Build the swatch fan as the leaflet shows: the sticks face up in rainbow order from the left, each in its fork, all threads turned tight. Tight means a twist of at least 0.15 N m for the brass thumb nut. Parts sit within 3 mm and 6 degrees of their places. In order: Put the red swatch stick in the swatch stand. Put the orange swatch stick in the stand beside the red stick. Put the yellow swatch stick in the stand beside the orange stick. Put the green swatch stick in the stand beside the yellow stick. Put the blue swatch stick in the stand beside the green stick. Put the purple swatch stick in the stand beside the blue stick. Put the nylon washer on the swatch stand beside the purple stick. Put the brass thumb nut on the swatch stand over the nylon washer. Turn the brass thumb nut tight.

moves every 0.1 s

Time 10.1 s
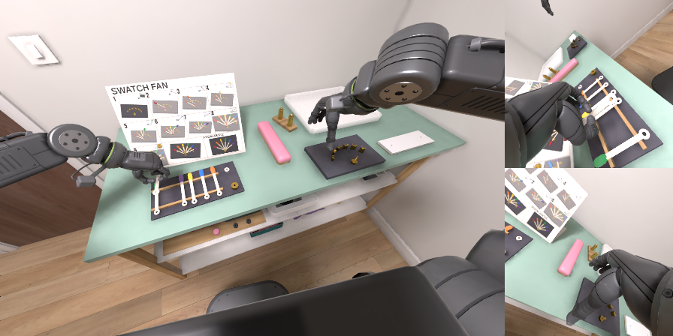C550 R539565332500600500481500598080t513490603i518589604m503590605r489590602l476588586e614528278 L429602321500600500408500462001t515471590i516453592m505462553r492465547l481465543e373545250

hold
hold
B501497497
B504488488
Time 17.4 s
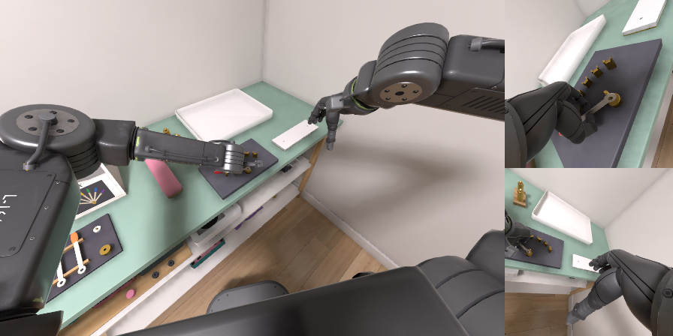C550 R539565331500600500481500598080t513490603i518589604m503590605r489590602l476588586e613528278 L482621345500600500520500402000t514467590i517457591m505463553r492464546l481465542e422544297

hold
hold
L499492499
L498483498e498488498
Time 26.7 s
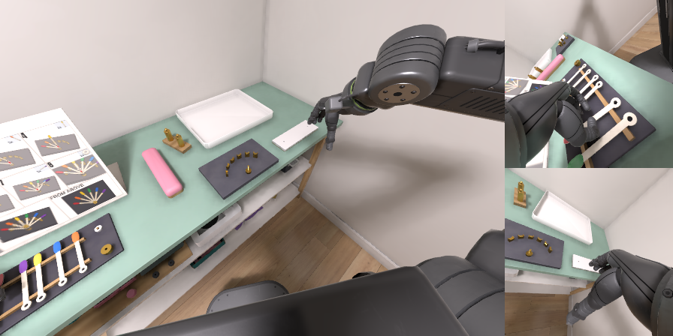C550 R539565332500600500481500598080t513490603i518589604m503590605r489590602l476588586e614528279 L351622249500600500423500437006t514474591i515447592m506463562r492466556l482467550e379553187

L501509499
L500509499
hold
hold
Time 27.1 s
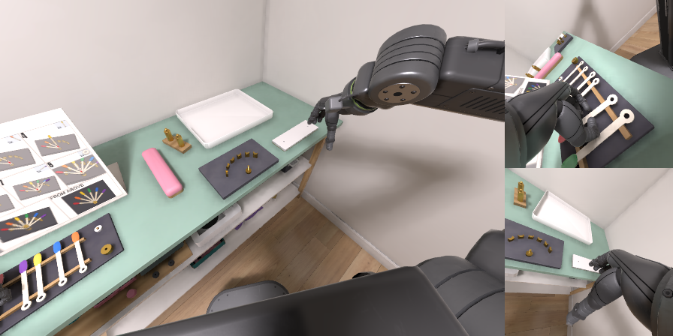C550 R539565332500600500481500598080t513490603i518589604m503590605r489590602l476588586e614528279 L351625249500600500423500437006t514474591i515447592m506463562r492466556l482467550e378553188

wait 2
Lt500495500i500505500
hold
Li500505500
Lt500497500i501505500
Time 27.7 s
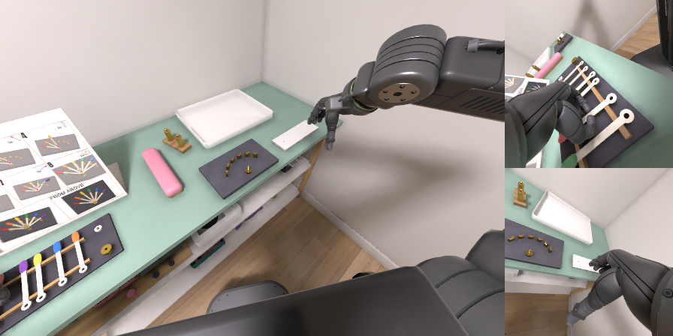C550 R539565332500600500481500598080t513490603i518589604m503590605r489590602l476588586e614528279 L351625249500600500423500437000t514470591i515451592m506463562r492466556l482467550e378553188

Lt500501499i500502499
Lt501498498i501504497m500500499r500500499l500500499
Lt501497497m500500497r500500497l500500498
Lt501495498i501505498
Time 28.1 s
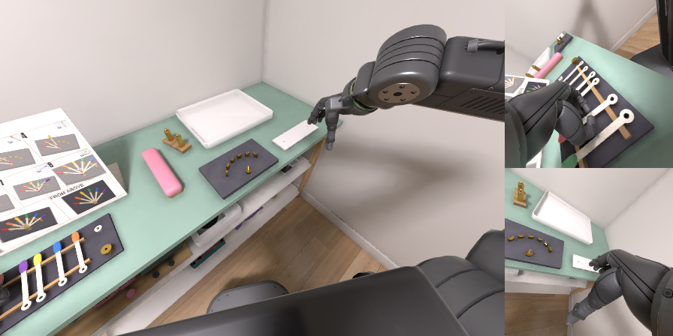C550 R539565332500600500481500598080t513490603i518589604m503590605r489590602l476588586e614528279 L351625249500600500423500437001t515471590i516453591m506463561r492466555l482467549e378553188

Lt501494498m500500497l501500498
Lm500500497r500500498l501499498
Lr500500498
Lm500500497r500500498l500500498
L501499500
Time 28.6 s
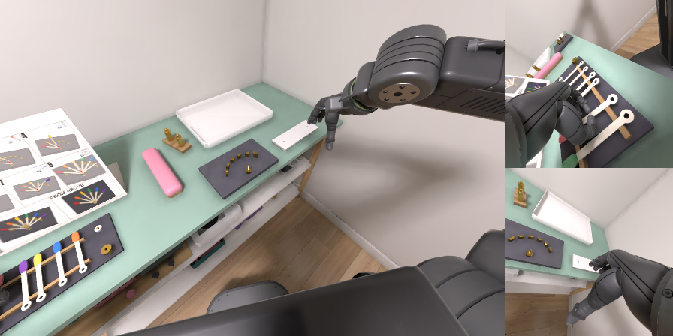C550 R539565332500600500481500598080t513490603i518589604m503590605r489590602l476588586e614528279 L351625249500600500423500437000t515471591i516453592m506463557r492466551l483466546e378553188

L501492500m500500497r500500498l500500498
L502483500
Re500501500 L508473504500499500500e504489492
L516466510500497500500i501505497m500499498r500499498l500499498e506485491
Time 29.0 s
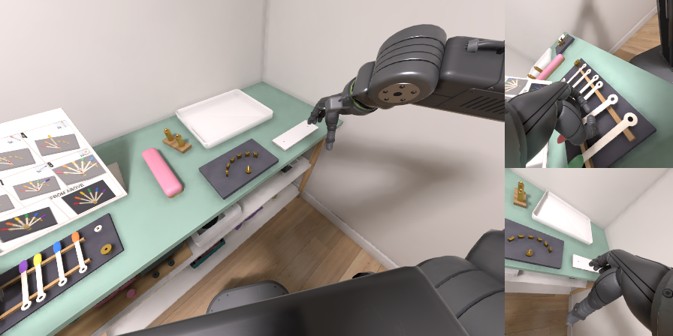C550 R539565332500600500481500598080t513490603i518589604m503590605r489590602l476588586e614528279 L352622249500600500423500437000t515471591i516453592m506463554r492466549l482466545e379552186

L527461518500494500500
L536459526500491500500
L544461531500490500500
L548466534500489500500t500494497r499499499l500499500
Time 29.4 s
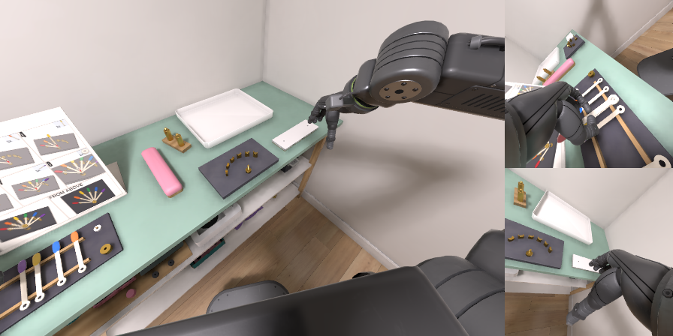C550 R539564332500600500482500598080t513490603i518589604m503590605r489590602l476588586e614528279 L362607258499600499429499430001t515471591i516453592m506462552r492465548l482466543e381546183

L552478536500488499500
L555488538501487499500
L557496540501486499500
L557498540501486499500
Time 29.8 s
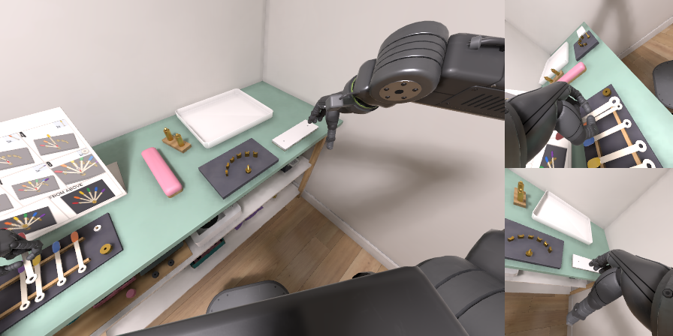C550 R539565332500600500482500598080t513490603i518589604m503590605r489590602l476588586e614528279 L380601270499600498440498420001t514471591i516453592m506462552r491464547l482465543e381543184

L557499540501486499500e486500525
L557500540502487499500
L558500541502487500500
L558500541502487500500
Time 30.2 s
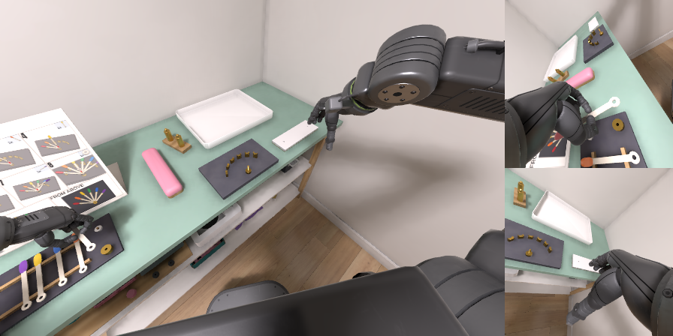C550 R539565332500600500481500598080t513490603i518589604m503590605r489590602l476588586e614528279 L399602284499600498453498412001t514471591i516453592m506462552r491464547l482465543e376544193

L558499541501486500500
L558499541501486499500
L557499541502486499500
L557499541502486500500
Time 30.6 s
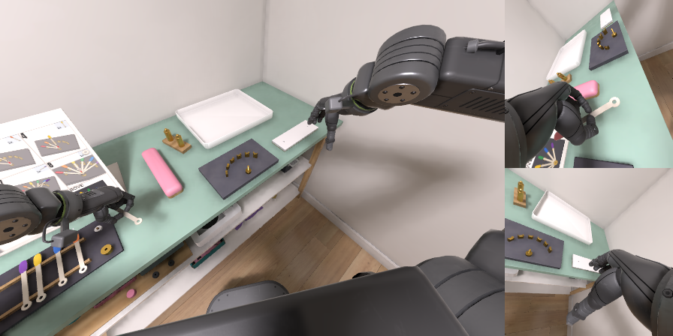C550 R539565332500600500482500598080t513490603i518589604m503590605r489590602l476588586e614528279 L418602298500600498468498405001t514471591i516453592m506462552r491464547l482465543e369551214

L557499541502486500500
L558498541501486500500e511525593
L558499541501486500500
L557499540501486501500e531509592
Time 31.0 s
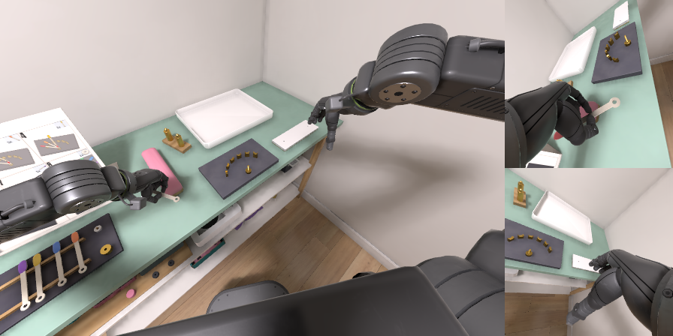C550 R539565332500600500482500598080t513490603i518589604m503590605r489590602l476588586e614528279 L437602312500600499484499401000t514471591i516453592m506462552r491464547l482465543e371559244

L557499540501487501500e538495587
L557499540501487501500e544483581
L557499540501487500500e552474575
L556501539501486500500e557469568
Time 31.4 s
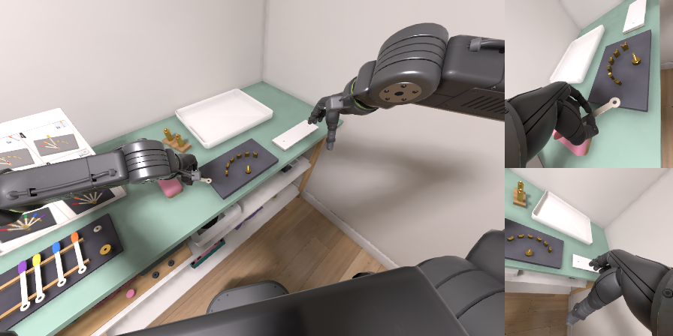C550 R539565331500600500482500598080t513490603i518589604m503590605r489590602l476588586e614528278 L454602324500600498497498400000t514471591i516453592m506462552r491464547l482465543e385556273

L555507539501487500500e562466559
L552513537501487501500e567468551
L546517534501489501500t502494497e563474540
L539518529501490501500e560481531
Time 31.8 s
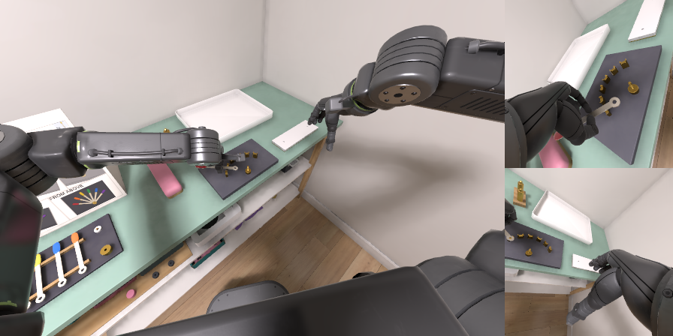C550 R539565331500600500482500598080t513490603i518589604m503590605r489590602l476588586e613528278 L474606338500600498514498401001t514471591i516453592m506462552r491464547l482465543e406546291

L529518522502492500500e548485521
L520517515e537489514
L510512508501497500500
L504505503
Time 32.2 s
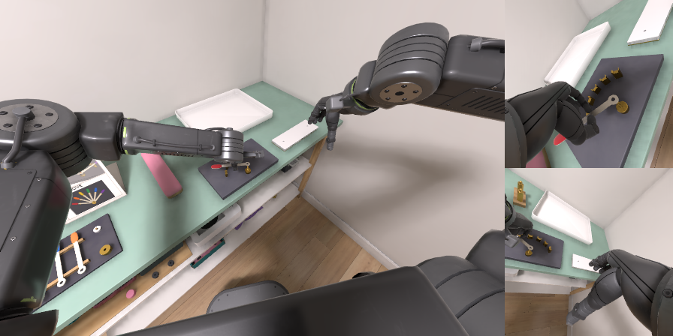C550 R539565331500600500482500598080t513490603i518589604m503590605r489590602l476588586e613528278 L483612345500600499521499402001t515471591i516453592m506462552r491464547l482465543e420542297

L500501500
hold
hold
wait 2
L498500498
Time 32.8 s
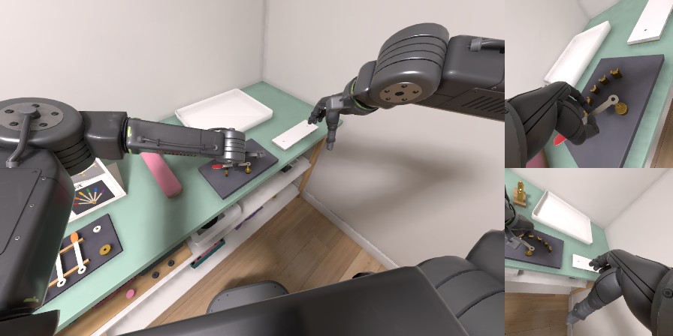C550 R539565331500600500481500598080t513490603i518589604m503590605r489590602l476588586e613528278 L483612345500600499522499402001t515471591i516453592m506462552r491464547l482465543e421542297

hold
hold
L499499499
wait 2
L499500499501503499500
